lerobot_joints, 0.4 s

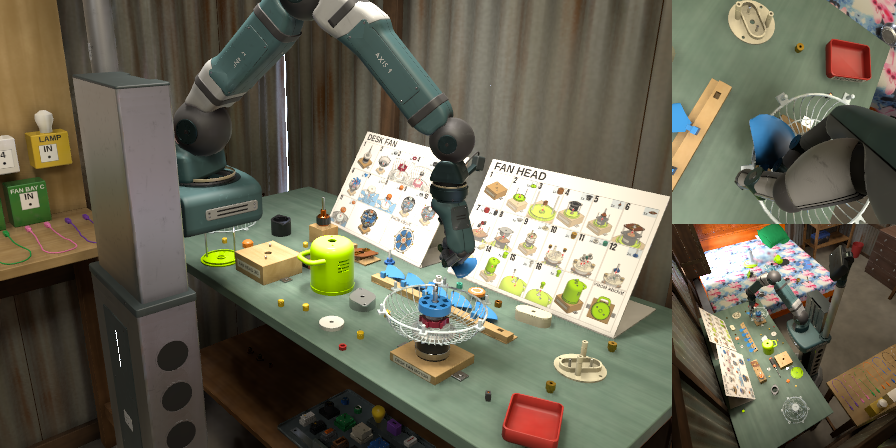R joints 60 37 102 41 42, 329 -404 172, 14 58 -80, -17 -78 -60, 0, tips 43 36 123, 20 43 117, 5 40 64. Torso joints 713. Base. Camera -470 -1103 615, 58 74 -33, 79 -62 0
{"j1.pos": 60.3, "j2.pos": 36.6, "j3.pos": 101.6, "j4.pos": 41.3, "j5.pos": 42.5, "grip.pos": 0, "thumb_x.pos": 42.8, "thumb_y.pos": 36.0, "thumb_z.pos": 122.9, "index_x.pos": 20.5, "index_y.pos": 43.2, "index_z.pos": 116.5, "middle_x.pos": 5.5, "middle_y.pos": 40.4, "middle_z.pos": 64.1, "t1.pos": 712.7, "forward.pos": 0.0, "left.pos": 0.0, "turn_left.pos": 0.0}

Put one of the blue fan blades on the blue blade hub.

{"j1.pos": 64.4, "j2.pos": 18.3, "j3.pos": 127.2, "j4.pos": 34.5, "j5.pos": 87.7, "grip.pos": 0, "thumb_x.pos": 39.9, "thumb_y.pos": 37.7, "thumb_z.pos": 123.0, "index_x.pos": 20.4, "index_y.pos": 42.3, "index_z.pos": 116.0, "middle_x.pos": 5.5, "middle_y.pos": 39.8, "middle_z.pos": 64.0, "t1.pos": 712.7, "forward.pos": 0.0, "left.pos": 0.0, "turn_left.pos": 0.0}
